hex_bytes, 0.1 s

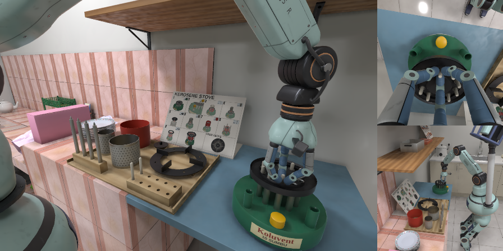R 230 251 366, 1 100 0, -63 0 78, 5, tips 0 -11 146, 9 6 146, -9 5 146. Base. Camera 406, 0 32 95, 100 -1 0

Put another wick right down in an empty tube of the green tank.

800800800800800800E8F8007E280081D8128007DD80F803800800800
